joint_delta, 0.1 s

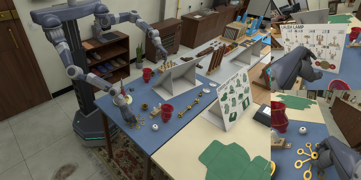R joints 7 52 -54 29 20 -33 69, 698 -125 23, 20 36 -91, 87 -49 0, 12, tips 15 26 124, 15 63 125, 6 44 72, -10 41 64, -21 39 58. L joints 71 85 -104 80 94 -33 32, 548 358 201, 11 -44 -89, -96 -28 2, 29, tips 15 -16 124, 14 -77 125, 6 -44 74, -10 -41 66, -21 -39 59. Torso joints 643. Base. Camera 1230 -720 917, -52 58 -63, 75 66 0

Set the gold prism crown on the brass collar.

R499500500501498499503488t501516495i503485495m500500497r500500497l501501497 L501500500501500500500499t500500500m500500500r500500500l500500500 B500500500
